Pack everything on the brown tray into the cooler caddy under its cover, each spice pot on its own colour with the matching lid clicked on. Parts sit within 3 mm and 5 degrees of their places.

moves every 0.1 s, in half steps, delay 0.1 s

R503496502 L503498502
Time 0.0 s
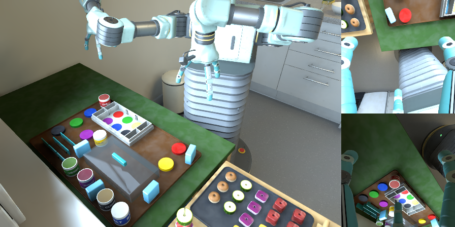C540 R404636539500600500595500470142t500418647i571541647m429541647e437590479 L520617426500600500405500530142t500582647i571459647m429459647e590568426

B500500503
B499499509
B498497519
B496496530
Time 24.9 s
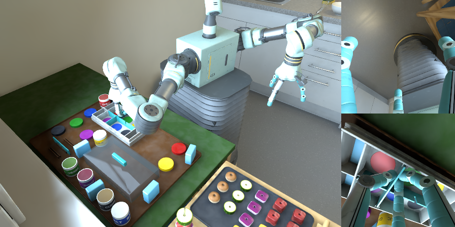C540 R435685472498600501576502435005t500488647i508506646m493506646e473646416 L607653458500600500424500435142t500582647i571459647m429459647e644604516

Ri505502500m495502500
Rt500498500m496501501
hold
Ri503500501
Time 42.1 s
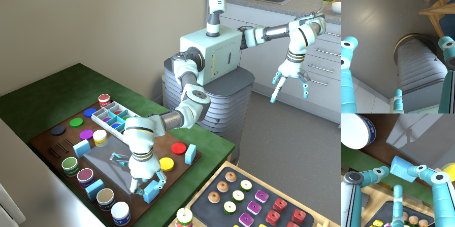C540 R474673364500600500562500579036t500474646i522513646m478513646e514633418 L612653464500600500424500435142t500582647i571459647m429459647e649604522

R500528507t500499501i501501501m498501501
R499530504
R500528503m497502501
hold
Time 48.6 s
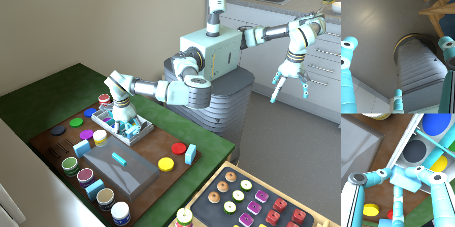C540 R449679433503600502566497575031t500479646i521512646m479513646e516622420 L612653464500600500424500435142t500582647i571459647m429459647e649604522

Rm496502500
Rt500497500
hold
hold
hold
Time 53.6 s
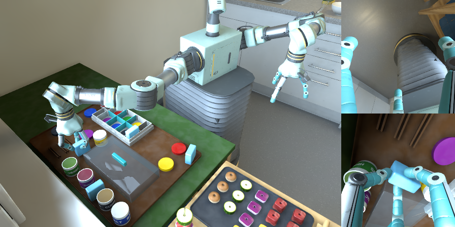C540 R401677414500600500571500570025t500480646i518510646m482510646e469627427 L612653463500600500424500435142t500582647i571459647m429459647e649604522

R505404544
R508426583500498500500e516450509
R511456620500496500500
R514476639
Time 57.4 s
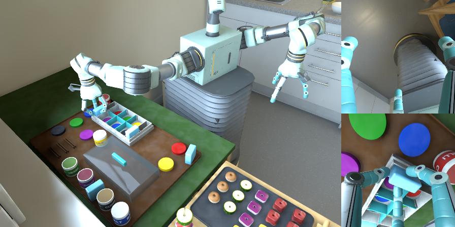C540 R406680470502600502565498576036t500474646i523512646m478513647e464615432 L612653464500600500424500435142t500582647i571459647m429459647e649604522

Rt500498500
hold
Ri500501500
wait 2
R500472503
R494450501500502500500
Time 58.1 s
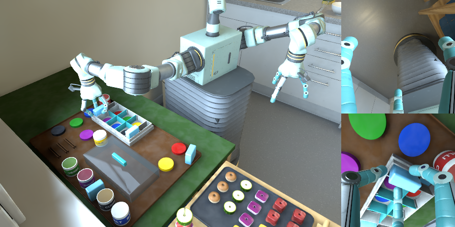C540 R406680470502600502565498576045t500470646i526516646m473515647e464615432 L612653464500600500424500435142t500582647i571459647m429459647e649604522

R466442485500510500500
R433450470499520502500
R402470455497530500500
R384484445497538500500t500496500i503501500m497502500
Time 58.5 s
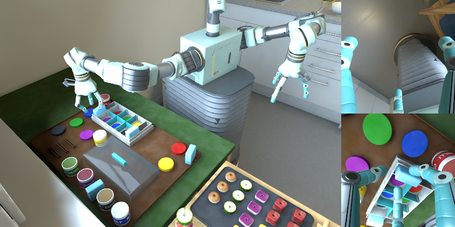C540 R401672467501600502569498572045t500470646i526516646m473515647e462613434 L612653464500600500424500435142t500582647i571459647m429459647e649604522

R377492441499544502500e416566540
R378494440498546503500t500496500i504502500m496502500
R394498449498542503500t500496500i504502500m496502500
R412500458498536503500i503502500
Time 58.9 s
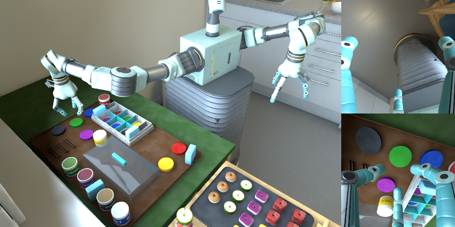C540 R382671458501600501583499555053t500466646i530517647m470517647e450621440 L612653463500600500424500435142t500582647i571459647m429459647e649604522

R426500465498530503500
R437502468499528502500t500494500i505503500m495503500e426578567
R444508471499526502500
R455516477498524499500
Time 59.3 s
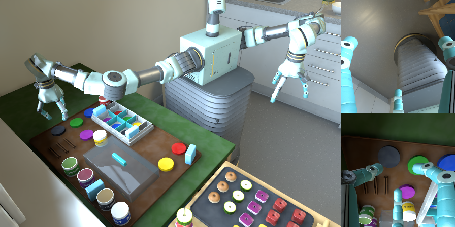C540 R370671452500600500591500541062t500461646i534519647m466519647e438631449 L612653464500600500424500435142t500582647i571459647m429459647e649604522

R469514487498518499500
hold
hold
hold
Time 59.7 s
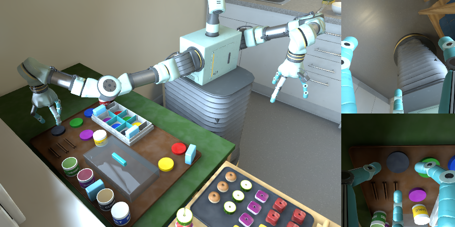C540 R366673449500600501595499532068t500458646i536521647m464521647e429641459 L612653464500600500424500435142t500582647i571459647m429459647e649604522

R500496503
hold
hold
hold
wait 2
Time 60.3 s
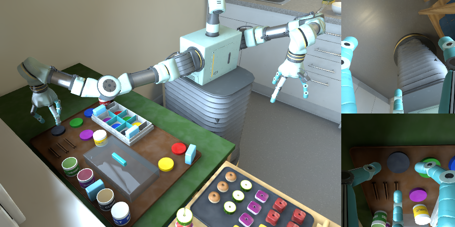C540 R365673449500600500595500531068t500458646i536521647m464521647e429642460 L612653464500600500424500435142t500582647i571459647m429459647e649604522

Re508494493
hold
Re508486489 Le497500498
hold
hold
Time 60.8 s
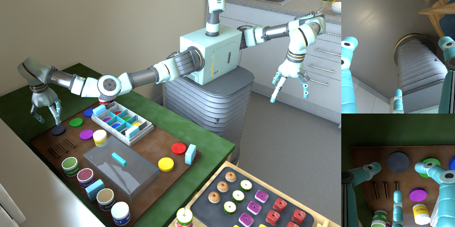C540 R365673449500600500595500532068t500458646i536521647m464521647e429641459 L612653464500600500424500435142t500582647i571459647m429459647e649604522

hold
Re508492493
hold
hold
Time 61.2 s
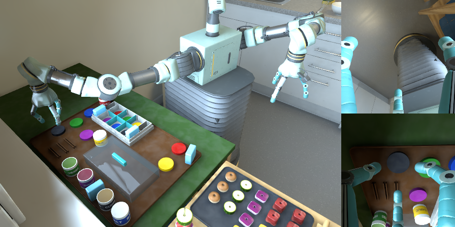C540 R365673449500600500595500531068t500458646i536521647m464521647e430640459 L612653464500600500424500435142t500582647i571459647m429459647e649604522

hold
hold
hold
Re500502503
Re500502503
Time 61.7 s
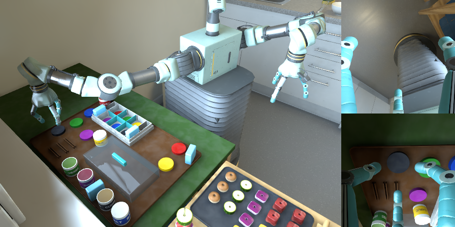C540 R365673449500600500595500532068t500458646i536521647m464521647e430639458 L612653464500600500424500435142t500582647i571459647m429459647e650604522

Re500502503
Re502500501
Re502500501
Re502500497
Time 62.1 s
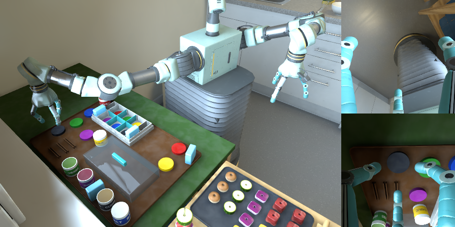C540 R365673449500600500595500532068t500458646i536521647m464521647e430639458 L612653464500600500424500435142t500582647i571459647m429459647e650604522

Re502500497
Re502500497
Re502500501
Re502500501
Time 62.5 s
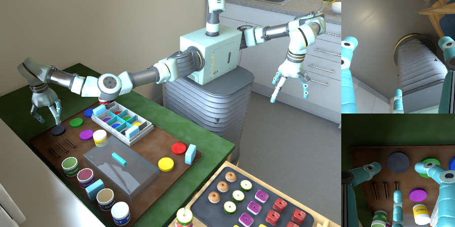C540 R365673449500600500595500532068t500458646i536521647m464521647e430639458 L612653464500600500424500435142t500582647i571459647m429459647e650604522

Re502500501
Re502500501
Re502500497
Re503498500
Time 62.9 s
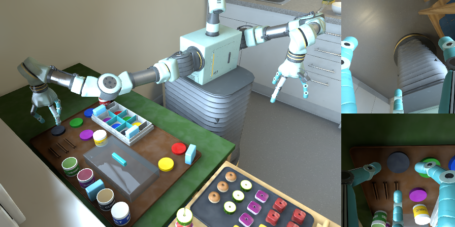C540 R365673449500600500595500532068t500458646i536521647m464521647e430639458 L612653464500600500424500435142t500582647i571459647m429459647e650604522

Re503498500
Re503498500
Re503500500
Re502500497
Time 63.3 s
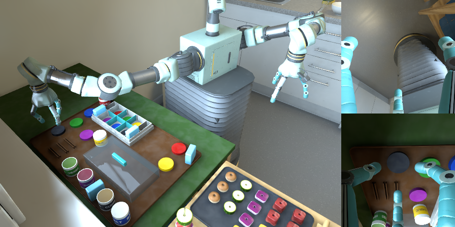C540 R365673449500600500595500531068t500458646i536521647m464521647e430638458 L612653464500600500424500435142t500582647i571459647m429459647e649604522

Re502500497
Re502500501
Re502500501
Re502500501
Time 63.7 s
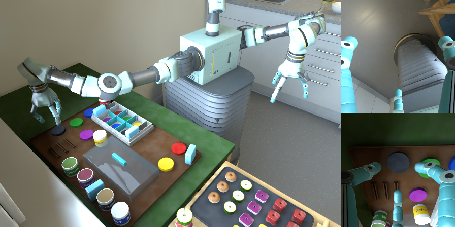C540 R365673449500600500595500532068t500458646i536521647m464521647e430638458 L612653464500600500424500435142t500582647i571459647m429459647e650604522

Re502500501
hold
hold
R502520504
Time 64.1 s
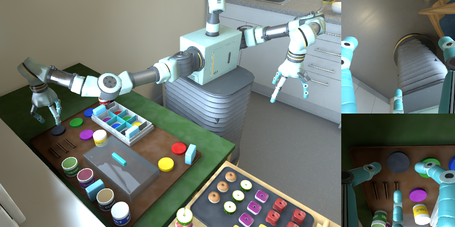C540 R365673449500600500595500532068t500458646i536521647m464521647e430638458 L612653464500600500424500435142t500582647i571459647m429459647e649604522

R503546502
R503572502
R503582500499500502500
R502574501
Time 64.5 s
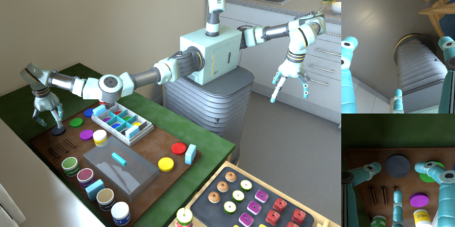C540 R366680449500600500595500532068t500458646i536521647m464521647e432639455 L612653464500600500424500435142t500582647i571459647m429459647e649604522

R502556501
R500534503
hold
hold
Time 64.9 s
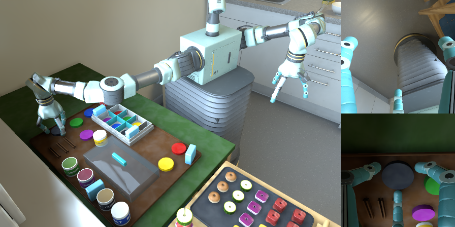C540 R366689449500600500595500531068t500458646i536521647m464521647e435639451 L612653464500600500424500435142t500582647i571459647m429459647e649604522

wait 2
Rt500504500i496498500m504498500
Rt500511500i491495500m509495500
Rt500510498i487493497m513493497
Rt500523492i469483487m531483487
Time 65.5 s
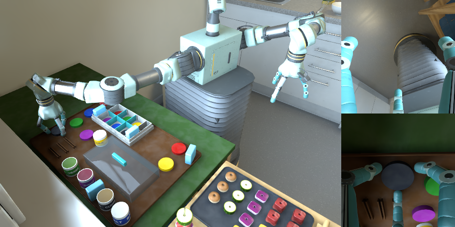C540 R366689449500600500595500532062t500462646i534519646m466519647e435639451 L612653464500600500424500435142t500582647i571459647m429459647e649604522

Rt500535483i457475471m544475471
Rt500538480i454474467m546474466
Ri456475468m546474467
Ri456476469
